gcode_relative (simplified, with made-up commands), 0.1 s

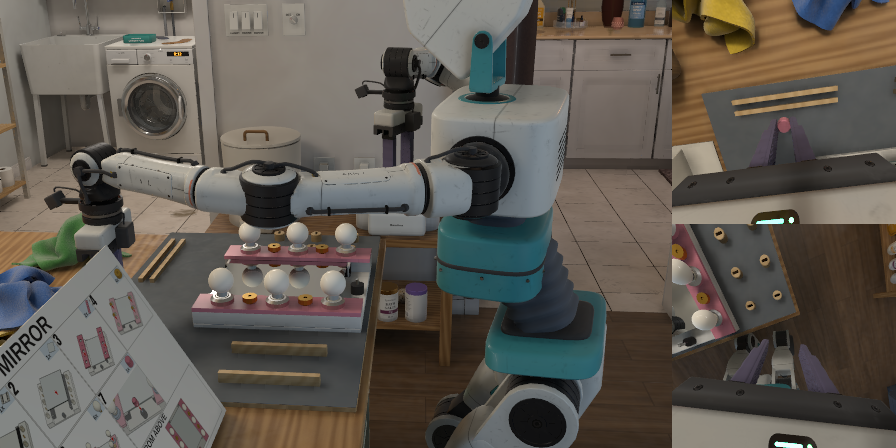R 280 -160 156, 0 0 -100, -24 -97 0, 57. L 614 410 68, 0 0 -100, 26 -97 0, 22. Base. Camera -158 1362 651, 34 -87 -35, -94 -35 -2

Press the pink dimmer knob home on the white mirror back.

T2 G91 G1 X-1.9 Y-1.5 Z22.2 A0.0 B0.0 C0.0 S0.0
